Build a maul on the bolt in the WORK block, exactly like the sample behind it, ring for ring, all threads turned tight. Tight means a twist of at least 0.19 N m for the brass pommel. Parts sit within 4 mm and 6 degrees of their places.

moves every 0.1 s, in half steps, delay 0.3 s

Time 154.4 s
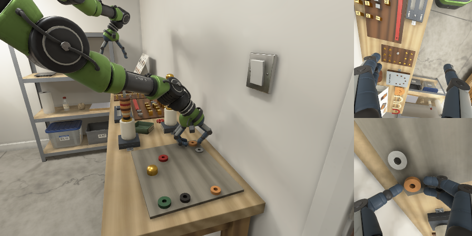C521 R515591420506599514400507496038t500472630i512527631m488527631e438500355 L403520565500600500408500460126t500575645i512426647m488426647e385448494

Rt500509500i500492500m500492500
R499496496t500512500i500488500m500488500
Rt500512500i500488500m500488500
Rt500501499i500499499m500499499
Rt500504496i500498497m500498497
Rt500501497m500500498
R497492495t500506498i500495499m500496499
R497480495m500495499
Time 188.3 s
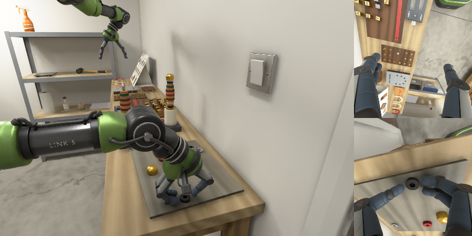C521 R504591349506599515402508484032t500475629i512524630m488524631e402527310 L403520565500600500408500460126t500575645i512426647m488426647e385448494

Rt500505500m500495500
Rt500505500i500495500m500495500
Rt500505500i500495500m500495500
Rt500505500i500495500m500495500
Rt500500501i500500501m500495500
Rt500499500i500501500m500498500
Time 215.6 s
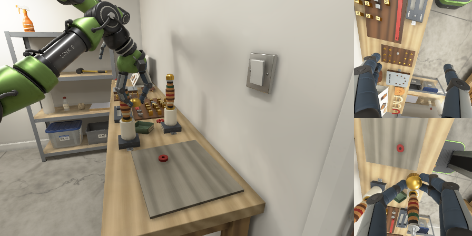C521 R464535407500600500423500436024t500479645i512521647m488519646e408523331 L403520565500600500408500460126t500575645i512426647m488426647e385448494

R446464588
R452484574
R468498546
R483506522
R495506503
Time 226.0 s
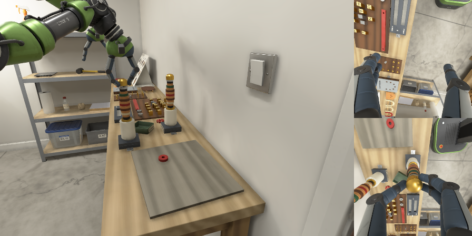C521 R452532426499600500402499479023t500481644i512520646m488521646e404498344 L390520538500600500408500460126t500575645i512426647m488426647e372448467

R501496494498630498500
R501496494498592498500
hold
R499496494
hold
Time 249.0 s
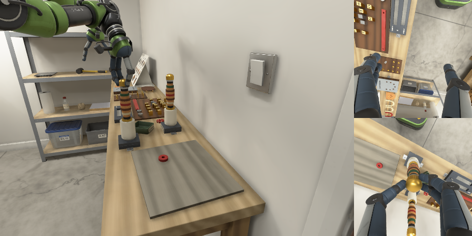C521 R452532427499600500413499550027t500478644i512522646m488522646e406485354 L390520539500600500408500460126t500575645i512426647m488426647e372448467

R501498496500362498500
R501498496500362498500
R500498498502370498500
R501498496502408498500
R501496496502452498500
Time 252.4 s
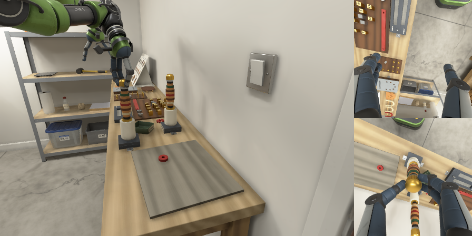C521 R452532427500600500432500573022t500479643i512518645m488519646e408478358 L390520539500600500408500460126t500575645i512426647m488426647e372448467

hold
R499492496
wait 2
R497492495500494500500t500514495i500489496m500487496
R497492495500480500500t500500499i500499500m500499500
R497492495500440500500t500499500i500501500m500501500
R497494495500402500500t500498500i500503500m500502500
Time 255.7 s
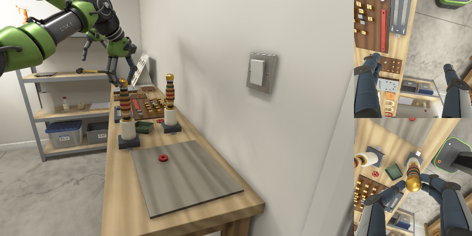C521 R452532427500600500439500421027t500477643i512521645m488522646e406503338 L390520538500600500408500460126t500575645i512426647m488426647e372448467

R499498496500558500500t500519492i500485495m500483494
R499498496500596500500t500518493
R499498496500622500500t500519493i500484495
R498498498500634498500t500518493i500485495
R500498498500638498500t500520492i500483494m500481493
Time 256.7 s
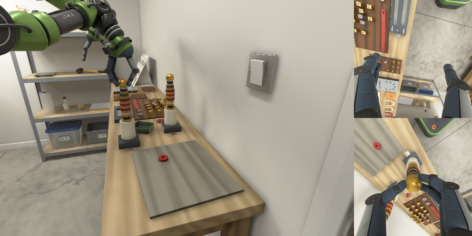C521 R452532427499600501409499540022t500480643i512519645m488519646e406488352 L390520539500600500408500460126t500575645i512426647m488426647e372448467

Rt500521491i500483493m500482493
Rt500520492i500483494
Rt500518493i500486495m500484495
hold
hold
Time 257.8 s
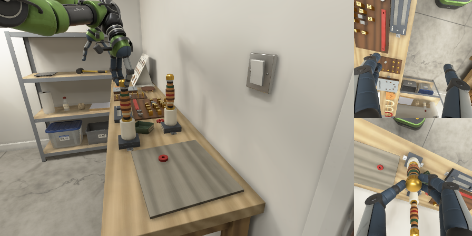C521 R452532427500600500423500564026t500477644i512520646m488520647e407482356 L390520539500600500408500460126t500575645i512426647m488426647e372448467

R499496496500362498500
R501496496500362498500
R499498496502362498500
R499498496502370498500
R500498498502408498500
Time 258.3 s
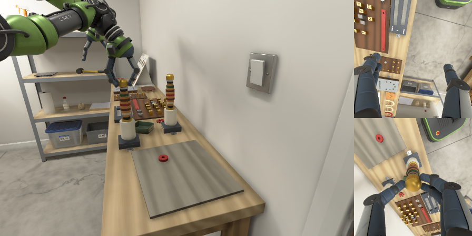C521 R452532427499600499404499471029t500476644i512522646m488522646e404499344 L390520538500600500408500460126t500575645i512426647m488426647e372448467

R500496498502452498500
hold
hold
hold
hold
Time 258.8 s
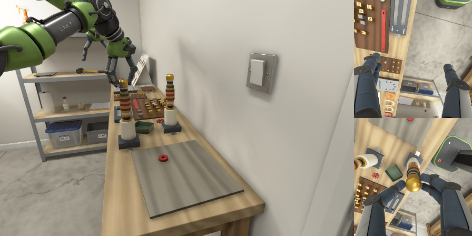C521 R452532427500600500438500421029t500476644i512522646m488522647e406503338 L390520538500600500408500460126t500575645i512426647m488426647e372448467

R499500496500502500500t500501502i500502501m500496500
R499500496500506500500
R499500496500512500500
R499498496500522500500t500504499i500496499m500496499
R499498496500558500500t500514495i500488497m500489497
R501498496500596500500t500521491i500482494m500483494
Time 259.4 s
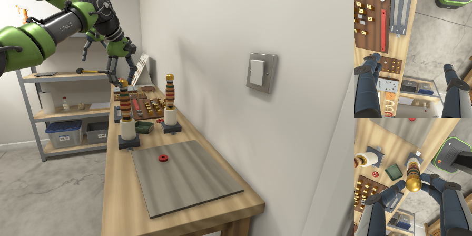C521 R452532427500600500437500422029t500476645i512524647m488521647e405503338 L390520538500600500408500460126t500575645i512426647m488426647e372448467

R501498496500624500500t500521491i500484494m500483493
R498498498500634500500t500519492i500485495m500483494
R500496498500636498500t500521491i500483494m500481493
R500496498500638498500t500519493i500484495m500483494
R501496496500638498500t500518493i500486495m500484494
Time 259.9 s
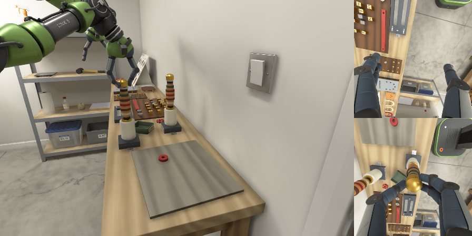C521 R452533426499600500402499480023t500480644i512520646m488519646e404498344 L390520539500600500408500460126t500575645i512426647m488426647e372448467

R501496494500630498500t500520492i500484495m500482494
R499496494498592498500t500519493i500485495m500483494
R499496494498548498500t500517494i500486496m500485495
R499496494
Ri500487496
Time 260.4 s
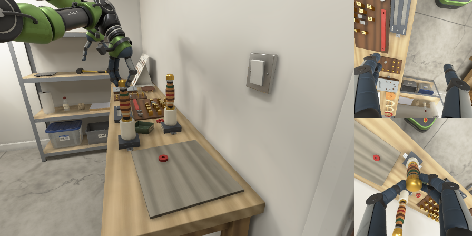C521 R452533427499600501423499564023t500480644i512520646m488519646e408480357 L390520539500600500408500460126t500575645i512426647m488426647e372448467

hold
Rt500516494i500488496m500486495
Rt500515494
hold
R499496496m500487495
hold
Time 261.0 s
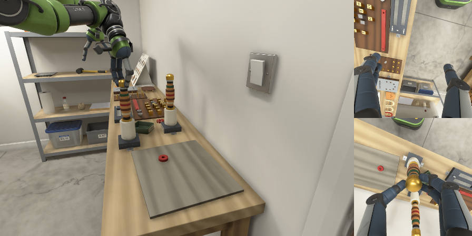C521 R452533426500600500432500573023t500479644i512520646m488519646e408478358 L390520539500600500408500460126t500575645i512426647m488426647e372448467

hold
R499496496500492500500t500508498i500494498m500493498
R499496496500478500500t500501500i500499500m500499500
R498496498500440500500t500499500i500501500m500502500
R496496497500402500500t500497500i500503500m500503500
R497498495500376498500i500503500m500503500
R499498494500366498500t500498500
R499498494500362498500
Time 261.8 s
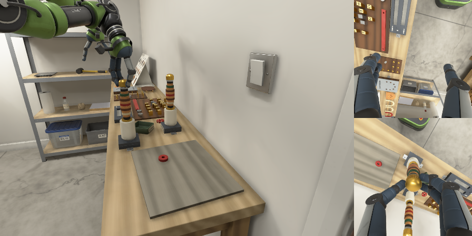C521 R452532427499600500409499541029t500476645i512522646m488521647e406485354 L390520539500600500408500460126t500575645i512426647m488426647e372448467

R501498496500362498500i500501500m500503500
R499498496502362498500i500501500
R498498498502370498500
R500496498502408498500t500499500i500501500
R500496498502452498500i500501500
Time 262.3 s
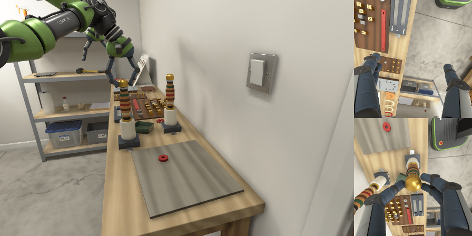C521 R452532427499600499412499452032t500475645i512524646m488524647e404501341 L390520538500600500408500460126t500575645i512426647m488426647e372448467

hold
R499498496
hold
hold
hold
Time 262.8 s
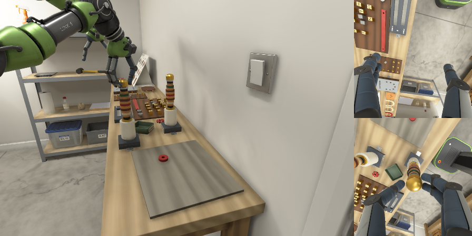C521 R452532427500600500439501421034t500474645i512525646m488525647e406503338 L390520539500600500408500460126t500575645i512426647m488426647e372448467

Rt500499501
R499500496
hold
R499500496
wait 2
R499498496500502500500t500506500i500495500m500495500
R499498496500506500500
R498498498500512500500t500506500m500495500
R498498498500522500500t500504499i500498500
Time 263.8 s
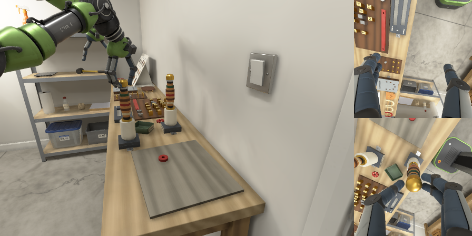C521 R452532427500600500438500421031t500475646i512523647m488523647e406503338 L390520538500600500408500460126t500575645i512426647m488426647e372448467

R499498496500558500500t500513495i500492497m500491497
R499498496500596500500t500521491i500485495m500484494
R499498496500622500500t500521491i500484494m500483494
R498498498500634498500i500483494
R500496498500636498500t500521491i500482493m500482493
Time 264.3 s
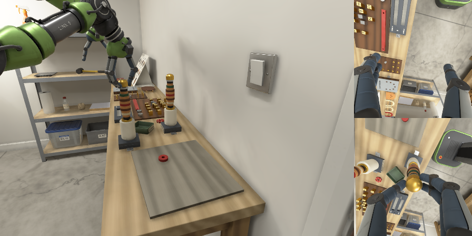C521 R452533426499600500417499444025t500480645i512521646m488521647e404502340 L390520538500600500408500460126t500575645i512426647m488426647e372448467

R500496498500638498500i500481493m500481493
R501496496500638498500
R501496494500630498500
R501496494498592498500t500520492i500483494m500483494
Rt500515495i500486496m500487496
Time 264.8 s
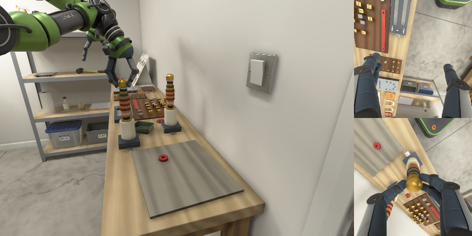C521 R452533427499600500413499549024t500480645i512521646m488520646e406488352 L390520539500600500408500460126t500575645i512426647m488426647e372448467

hold
R497496494
Ri500487496
hold
hold
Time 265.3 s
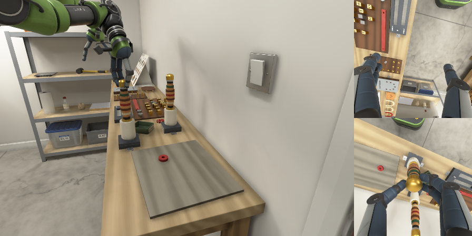C521 R452533426500600500432500573024t500480645i512521646m488520646e408478358 L390520539500600500408500460126t500575645i512426647m488426647e372448467

hold
hold
R498494498t500514495i500488496m500488496
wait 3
R497494495502494500500t500511496i500491497m500491497
R497494494502480500500t500504499i500497499m500497499
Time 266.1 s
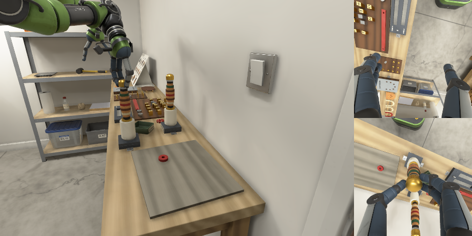C521 R452533427500600500432500573025t500479645i512521646m488520646e408478358 L390520539500600500408500460126t500575645i512426647m488426647e372448467

R497496495502440500500t500499500i500501500m500501500
R499496496500402500500t500498500i500502500m500502500
R497498495500374498500t500497500i500503500m500504500
R499498494500366498500t500497500m500504500
R499498494500362498500i500502500
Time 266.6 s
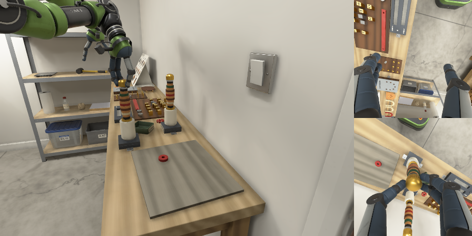C521 R452532427499600500413499550027t500478645i512523647m488521647e406485354 L390520539500600500408500460126t500575645i512426647m488426647e372448467

R501498496500362498500t500498500
R501498496500362498500t500499500
R500498498502370498500
R501498496502408498500
R501498496502452498500t500499500
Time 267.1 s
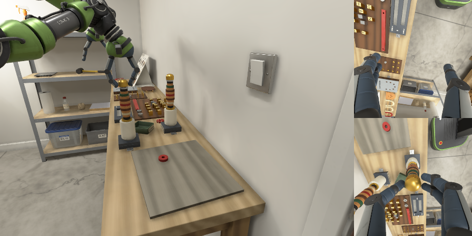C521 R451532427499600499413499452034t500474645i512525647m488525647e404501341 L390520538500600500408500460126t500575645i512426647m488426647e372448467

R499498496
hold
hold
hold
hold
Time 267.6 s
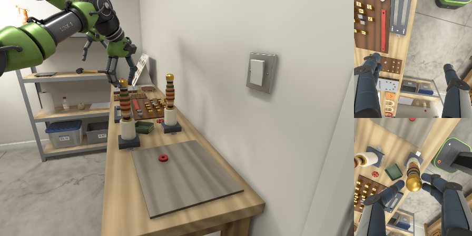C521 R452532427500600500439500421035t500473645i512525647m488525647e406503338 L390520538500600500408500460126t500575645i512426647m488426647e372448467

hold
hold
R499500496
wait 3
R501498496500502500500t500504500i500496500m500496500
R501498496500506500500t500505500i500495500m500495500
R499498496500512500500t500505500
R498498498502522500500t500501500i500499500m500499500
R498498498500558500500t500510496i500493497m500492497
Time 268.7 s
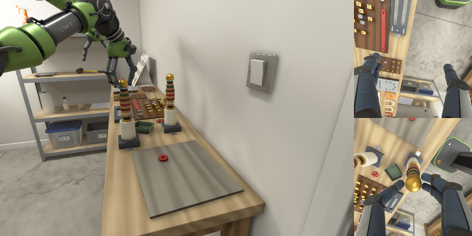C521 R452533427500600500438500421032t500475645i512524647m488524647e406503338 L390520538500600500408500460126t500575645i512426647m488426647e372448467

R499498496500596500500t500518492i500487495m500486495
R499498496500622500500t500520491i500485494m500484494
R498496498500634498500t500521491i500484494m500483494
R500496498500638498500t500523490i500481493m500480493
R500496498500638498500t500524489i500479492m500479492
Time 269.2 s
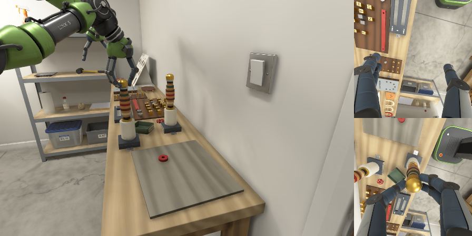C521 R452533426499600500408499460023t500480644i512520646m488520646e404500342 L390520538500600500408500460126t500575645i512426647m488426647e372448467

R501496496500638498500t500526487i500478491m500478491
R501496494498630498500
R501494494498592498500
hold
hold
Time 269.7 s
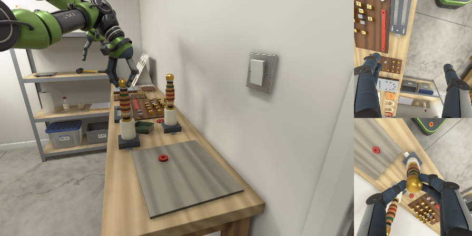C521 R452533427499600501418499558022t500481643i512519645m488520646e407484355 L390520539500600500408500460126t500575645i512426647m488426647e372448467

hold
hold
hold
hold
hold
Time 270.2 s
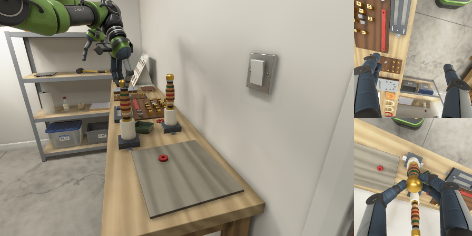C521 R452533427500600500432500573022t500481643i512519645m488520646e408478358 L390520539500600500408500460126t500575645i512426647m488426647e372448467

R499492496
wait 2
R497492495500494498500t500513495i500489496m500488496
R497492495500478498500t500500499i500499500m500499500
R497492495500440500500t500499500i500501500m500501500
R497494495500402500500t500498500i500503500m500503500
R497496494500376500500
R499498494500366498500
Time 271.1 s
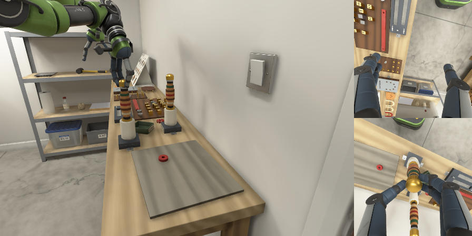C521 R452532427500600500422500563026t500478644i512521646m488520646e407482356 L390520539500600500408500460126t500575645i512426647m488426647e372448467

R501498494500362498500
R501500496500362498500
R499500496500362498500
R498498498502370498500
R500496498502408498500
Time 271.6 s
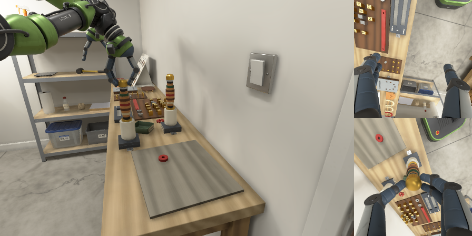C521 R452532427499600500402499481029t500477644i512523646m488523646e404499344 L390520538500600500408500460126t500575645i512426647m488426647e372448467

R500496498502452498500
hold
R499498496
hold
Ri500499500
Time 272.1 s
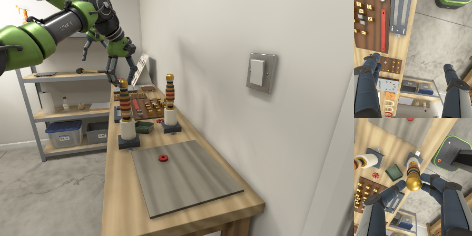C521 R452532427500600500438500421029t500477644i512523646m488523646e406503338 L390520538500600500408500460126t500575645i512426647m488426647e372448467

hold
hold
R499502496
hold
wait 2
R499500496500502500500t500497502i500497501m500497501
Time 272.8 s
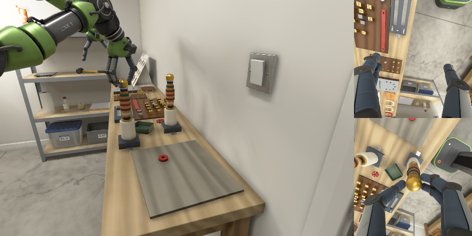C521 R452532427500600500439500421029t500477644i512523646m488523646e406503338 L390520538500600500408500460126t500575645i512426647m488426647e372448467

R499500496500506500500m500496501
R499498496500512500500
R498498498500522500500t500505499i500497499m500497499
R498498498500558500500t500518493i500489495m500489495
R499498496500596500500t500528487i500481492m500480491
R501498496500622500500t500528486i500479491m500478490
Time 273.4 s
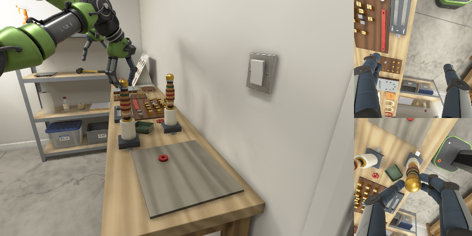C521 R452533427500600500431500427028t500476645i512520646m488520647e405503338 L390520538500600500408500460126t500575645i512426647m488426647e372448467

R500496498500632498500t500527487i500478491m500476490
R500496498500636498500t500526488
R498496498501638496500
R501496496500638498500
R501496494500630498500
